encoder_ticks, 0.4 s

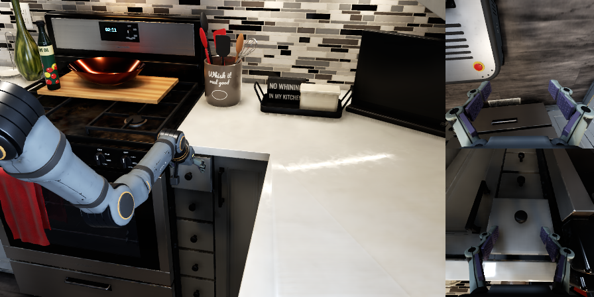R joints 24 13 70 15 -54 -6, 684 -313 838, 64 0 -77, 0 100 0, 82. L joints -20 5 41 0 -15 0, 108 280 449, 10 7 -99, 2 100 8, 106. Torso joints 752. Camera -395 -664 1527, 86 19 -48, 21 -98 0
2317,2194,2842,2222,1434,1985,82,1818,2102,2518,2048,1872,2051,106,752

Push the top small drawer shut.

2368,2184,2761,2222,1483,1965,82,1818,2102,2519,2048,1873,2051,106,752
